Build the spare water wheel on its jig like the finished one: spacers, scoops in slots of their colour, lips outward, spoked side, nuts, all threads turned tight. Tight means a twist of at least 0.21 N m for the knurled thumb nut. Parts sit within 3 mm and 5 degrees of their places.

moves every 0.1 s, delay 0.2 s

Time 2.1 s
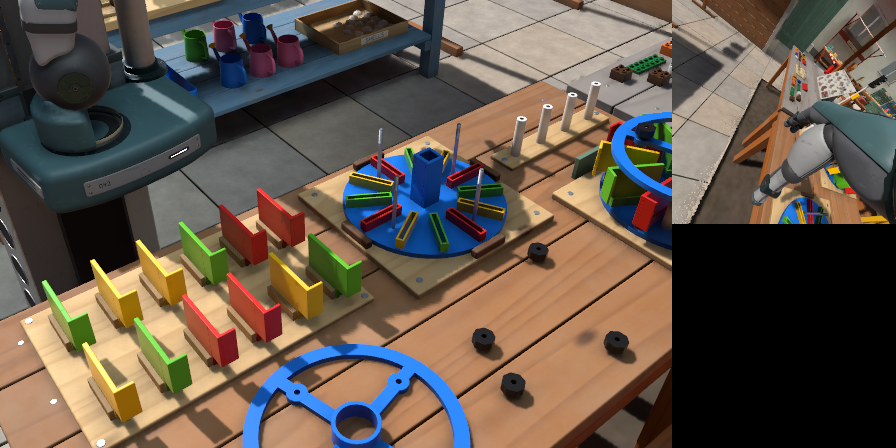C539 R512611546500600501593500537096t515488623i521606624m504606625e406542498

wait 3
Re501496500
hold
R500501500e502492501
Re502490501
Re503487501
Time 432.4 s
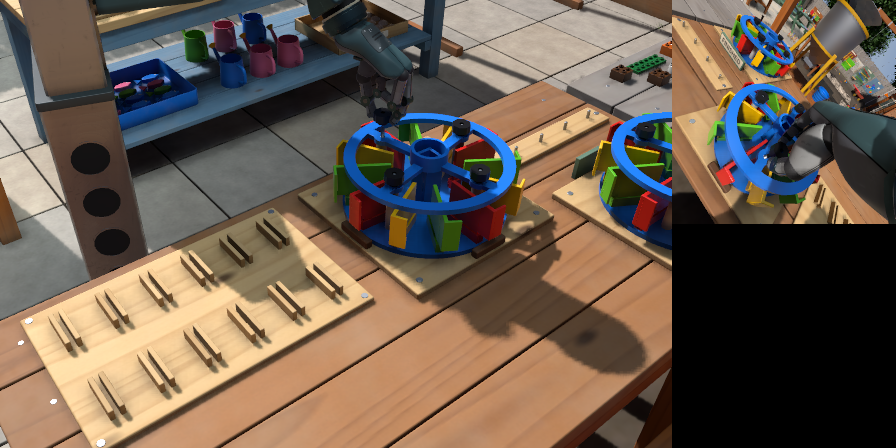C539 R514637482500600500583500444012t516527624i515564625m507545562e467500510

R502503500500499500500
R502505500
R501506500
R500506500
R500506500
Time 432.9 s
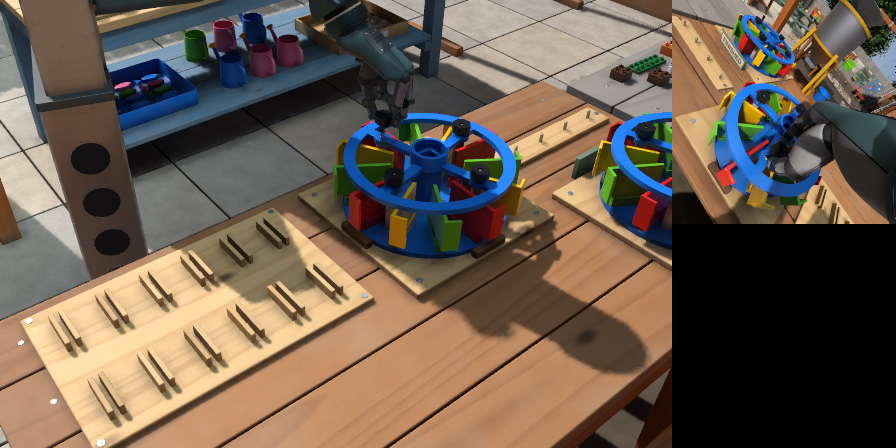C539 R515638482500600500583500445012t516527624i515564625m507545562e468501509

R500506500
R500506500
R500507500
R500504500
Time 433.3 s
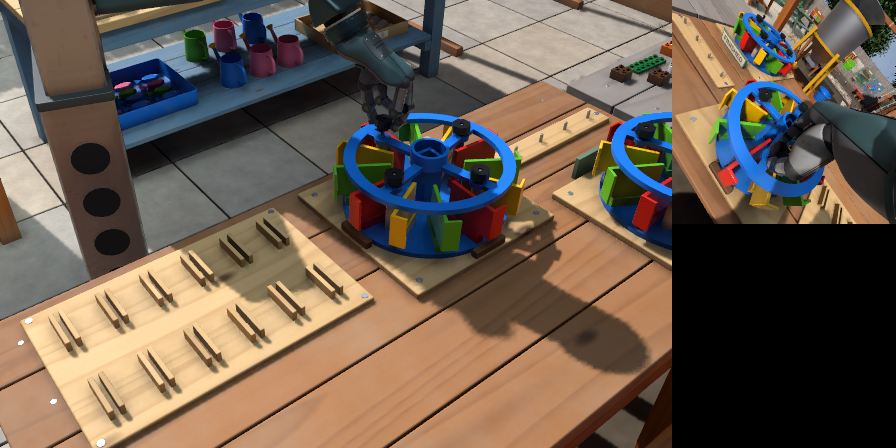C539 R515640483500600500583500445012t516527624i516563625m507545562e470502508

Rt500513497i502489497
hold
hold
Rt500508498i501494498
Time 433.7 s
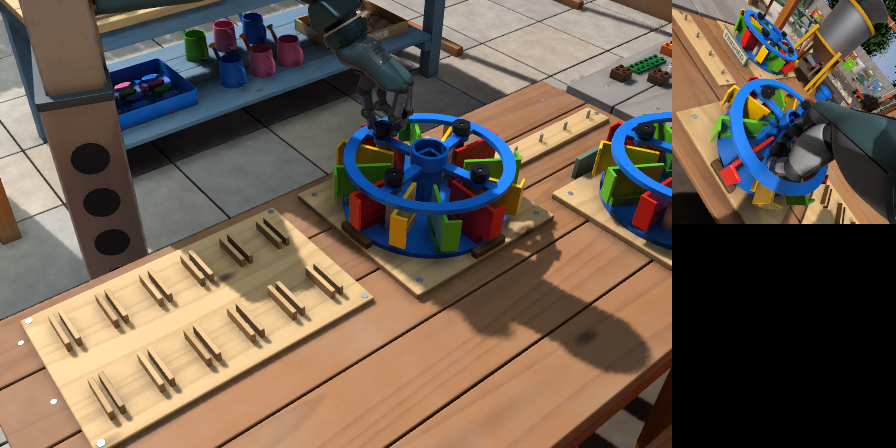C539 R514642483500600500583500445013t516526624i516564625m507545562e471504507

Rt500501500i500499500
Rt500498500i500502500
Rt500496500i500504500
Rt500493500i500509500m500500502
Rt500490500i500511500m500499506
Rt499494500i499509500m500498507
Rm500499507
Rm499500506
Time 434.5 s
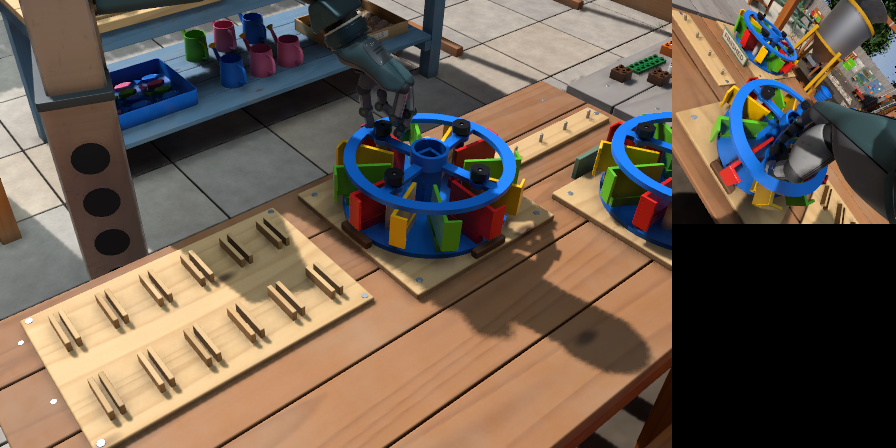C539 R515642483500600500583500445024t516519624i516572625m507544565e471504507

hold
R500500500499500499500m500500503
R500499500496500495500
R500497499494500491500m500500501
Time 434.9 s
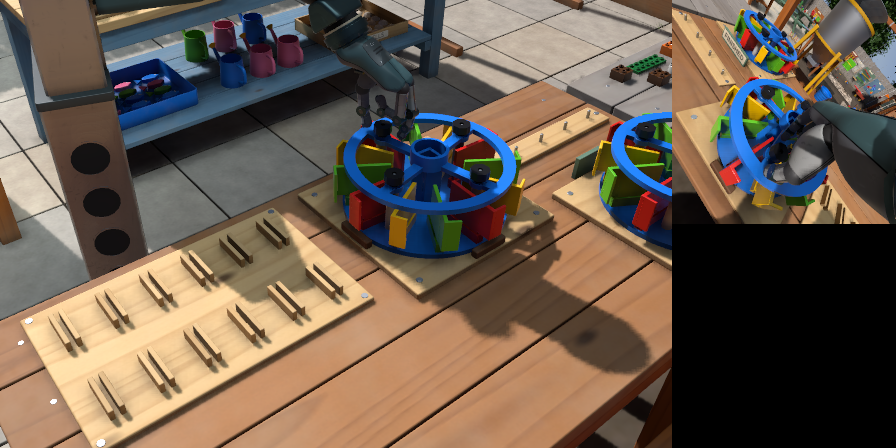C539 R515642483500600500583500445029t515516624i515576625m506543573e471504507

R500497499492501488500
R500497500492501488500
R500498500494500491500
R501499500496500494500
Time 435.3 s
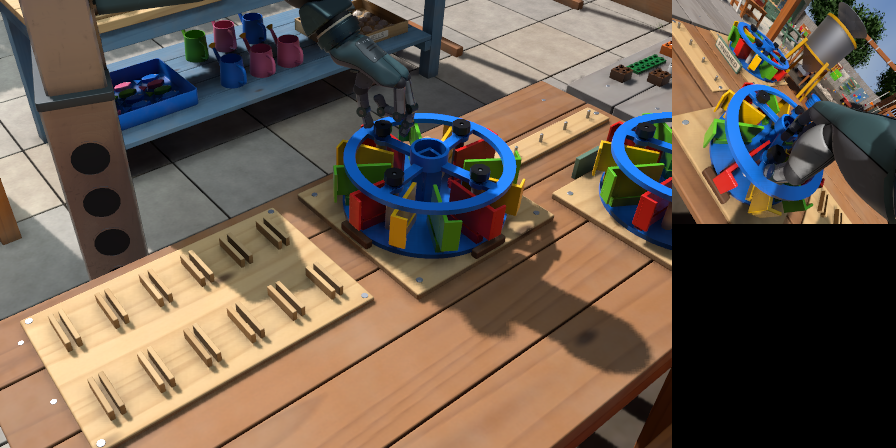C539 R515641482512599492582486445029t515516624i515576625m506543574e472506506

hold
R500500500
hold
hold
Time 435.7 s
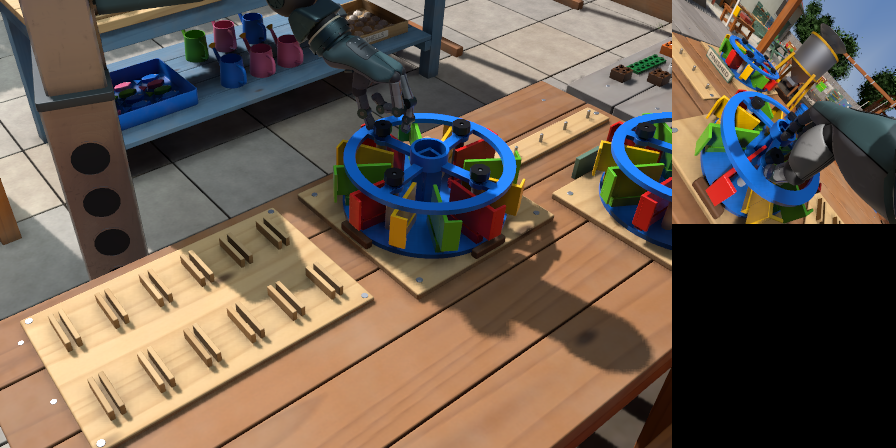C539 R516640482521597486580475446029t515516624i515576625m506543574e475508505

R507499503500499499500
R514499504500497499500
R516499501t501501500
R515500497t501503500
R512500492t501506500
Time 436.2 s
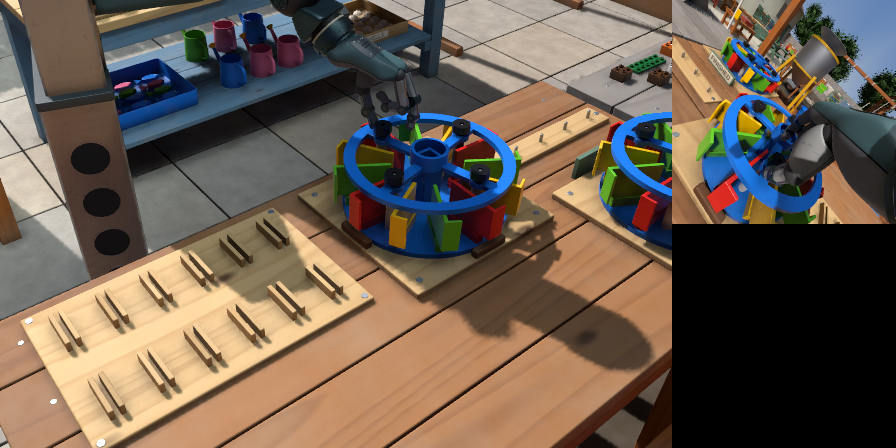C539 R519640483522597486581474448032t515513624i515576625m506543574e476509506

R509500488499501500500t499508500i500501501
R504500485499502500500t496509500
R499500484500503500500t493509499
R493500486500503500500t492507499
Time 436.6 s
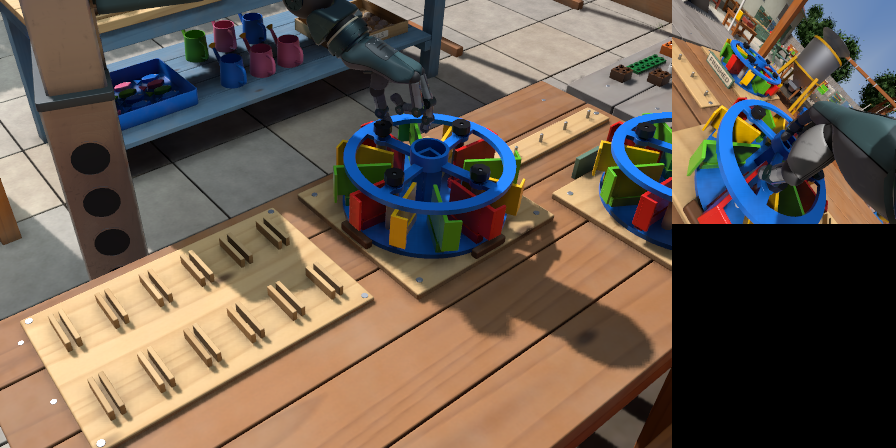C539 R523640479522597486581474447032t521514625i515577625m506543574e476509505

R488500490500503500500t490503499
R485501496500503500500t491497500
R485501501t493492501
R487502507t496489501
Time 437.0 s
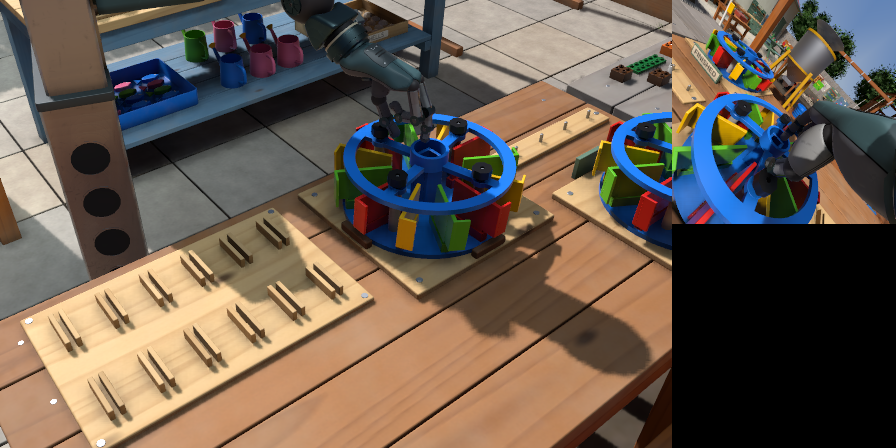C539 R520639474522596485578474443019t515527623i515578626m506543574e474509503

R489502511500499501500t499487502
R494502514500498500500t502486502
R500501515500497500500t506488501
R506501512500496500500t508492501
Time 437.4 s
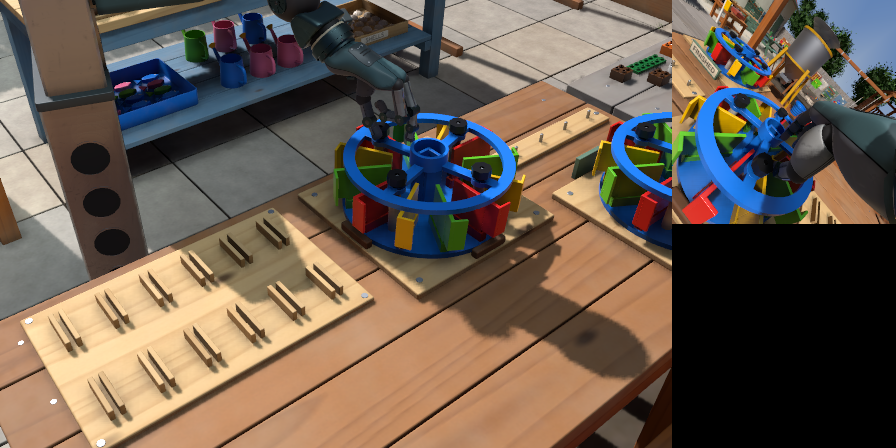C539 R516640476521597485578474443023t507523623i515578626m506543574e473508503

R510501509500497500500t510496500
R513500504500498500500t509501500
R514500499500499500500t507505500
R511500494t504507500
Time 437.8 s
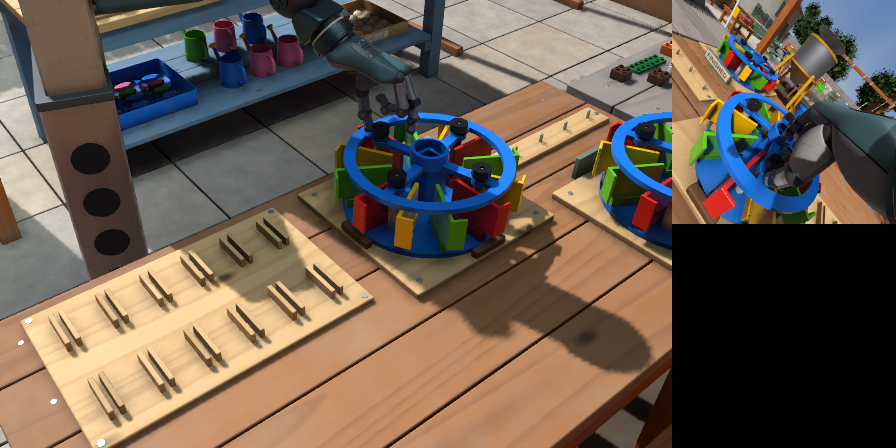C539 R518640481522596485580474447038t511508624i515578626m506543574e475509505

R508500489500501500500t501509500
R503500486500502500500t499510500
R498500485500503500500t495510500
R493500486500504500500t493508500
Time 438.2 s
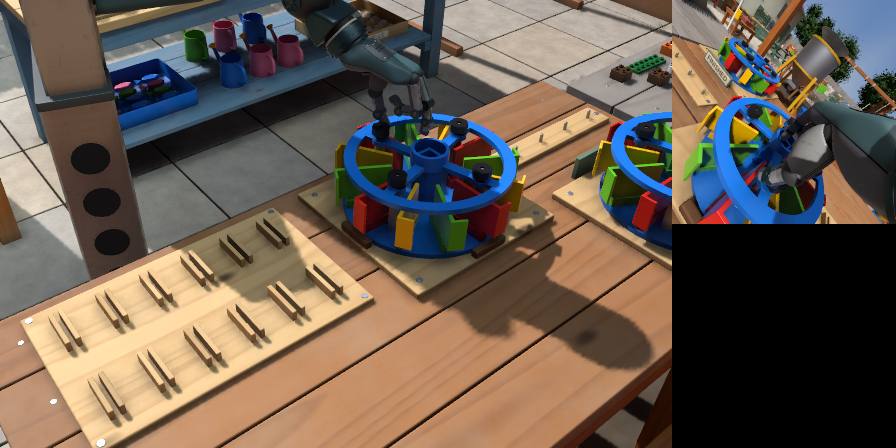C539 R522640479522597486581474447036t522509624i515578626m506543574e476509505

R488500489500503500500t491505500
R485501495499502500500t489499500
R485502502499501500500t488494500
R486502508t489490501
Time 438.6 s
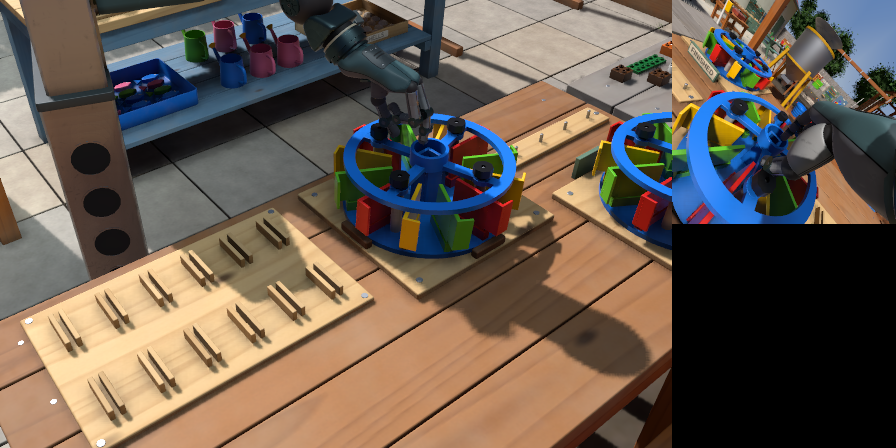C539 R520639473521596485577474442019t522526623i515578626m506543574e473509502

R489502512t493486501
R495502514500498501500t498485501
R500502514500497501500t502487501
R506500513500497500500t506491501
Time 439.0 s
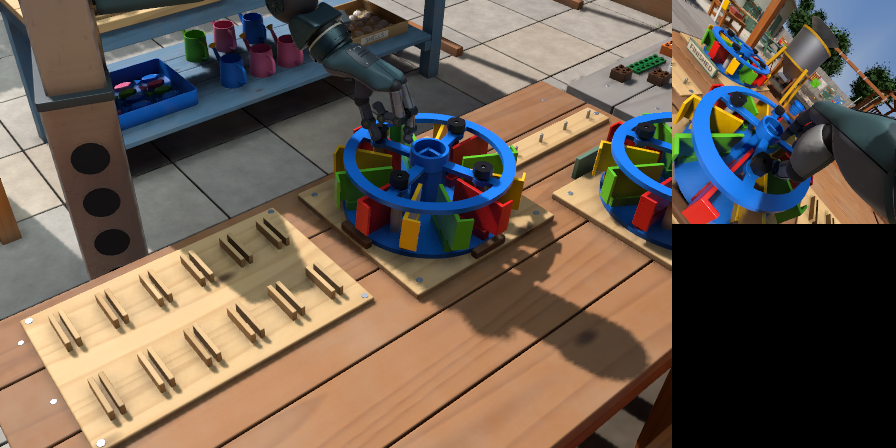C539 R515640476521596484577473442024t507521623i515578626m506543574e473509503

R510500511500497500500t508495501
R513500505500497500500t509500501
R514500500t507503500
R512500494t505507500
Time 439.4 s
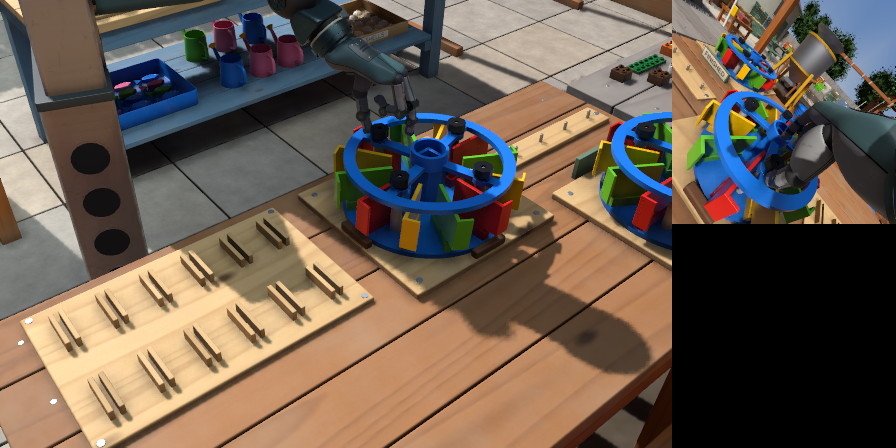C539 R518640481522597485580474447038t511508624i515578626m506543574e475509505

R508500490500501500500t502509500
R504500486500502500500t499510500
R499500485500503500500t496511500
R493500486500504499500t493510500
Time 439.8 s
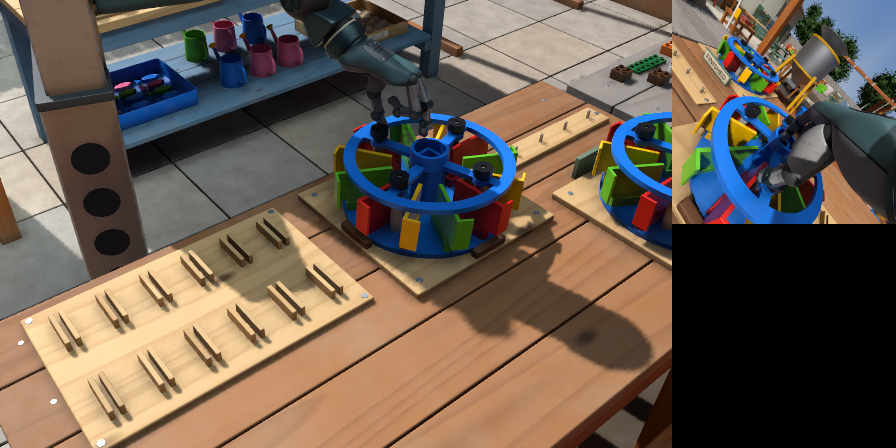C539 R522640479522597485581474447037t521508624i515578626m506543574e475509505

R489500489500503500500t491509500
R485501496500502501500t489502500
R486501503499501500500t487496500
R488501508499500500500t489492500
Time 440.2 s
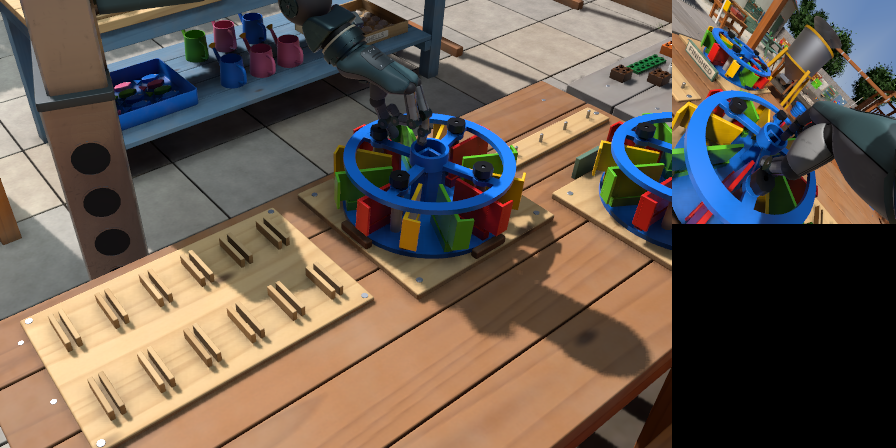C539 R519640472521597485577474442020t521526624i515578626m506543574e473509502

R490502512500499501500t491489500
R495502514500498501500t497487500
R499501515500497500500t501488501
R501500510t505491501
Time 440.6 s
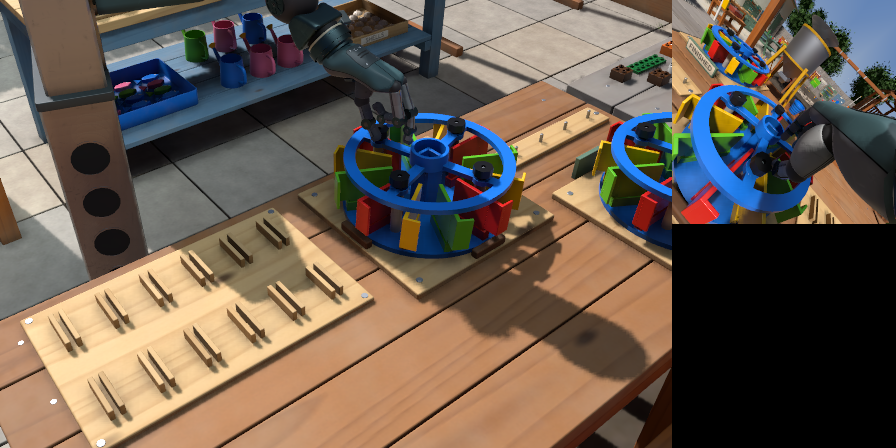C539 R515640475521596484577474442021t509524623i515578626m506543574e473509502

R501500504t507495501
Rt508499501
Rt506501501
R501500501t505502501
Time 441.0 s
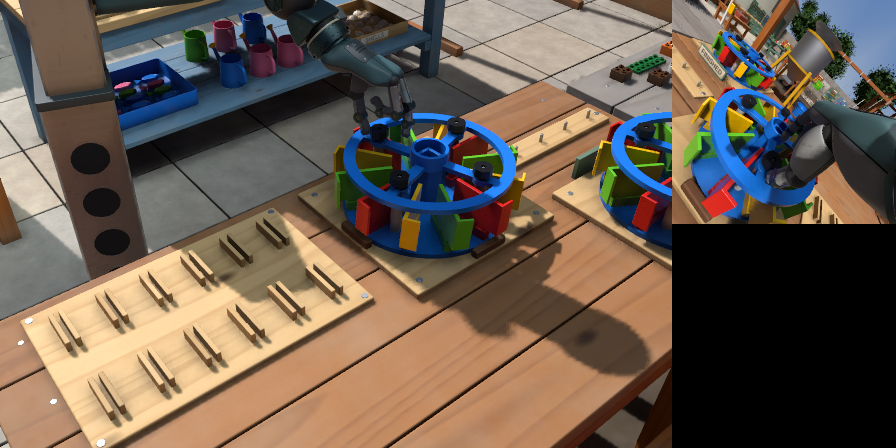C539 R515640479522596485579474444034t510511624i515578626m506543574e474509503

R505500504500498500500t504504500
R510500506500497500500t503505500
R513500504500497500500
R514500499t502507500
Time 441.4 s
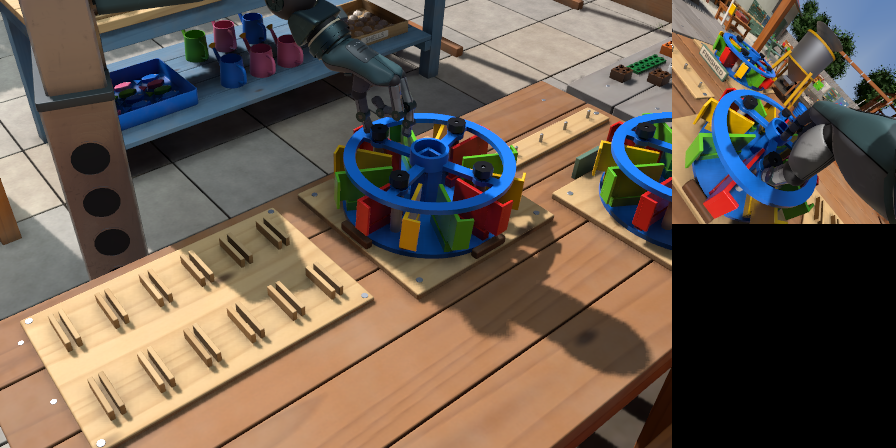C539 R516640480522596485579474445035t515511625i515578626m506543574e474509504

R512500493t501508500
R509500489500501500500t499509499
R504499486500502500500t497509499
R499500486500503500500t495506499
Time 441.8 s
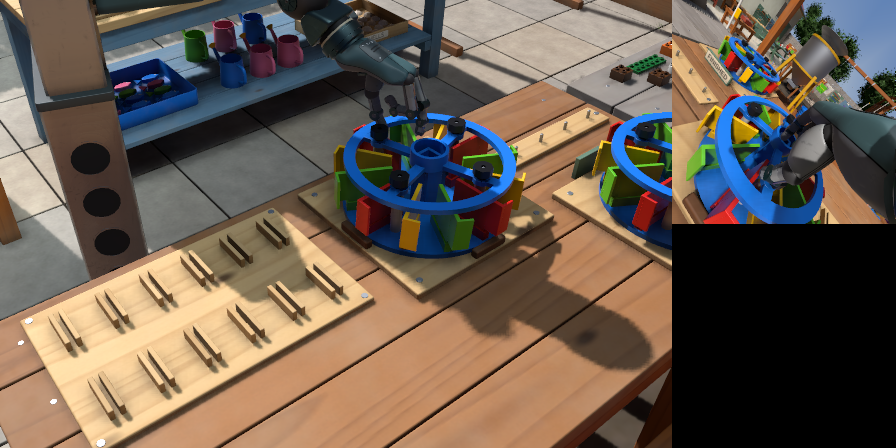C539 R521640480522597486581474447033t519512625i515578626m506543574e476509505

R494500487500503499500t491504499
R489500490500503500500t490499500
R486501496500502500500t490495500
R485501502499501500500t493492501
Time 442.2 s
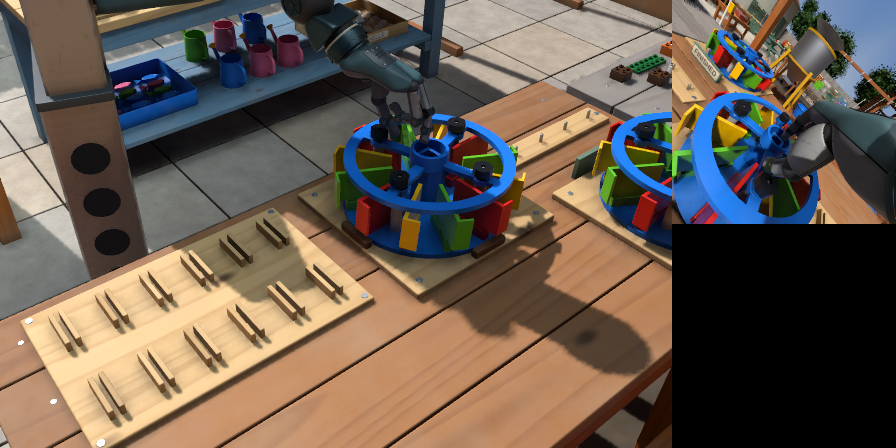C539 R521640474522596485578474443021t521524623i515578626m506543574e474509503

R487501507t496490501
R490501511500499500500t499488501
R496501514500498500500t502489501
R501501515500497500500t504491501
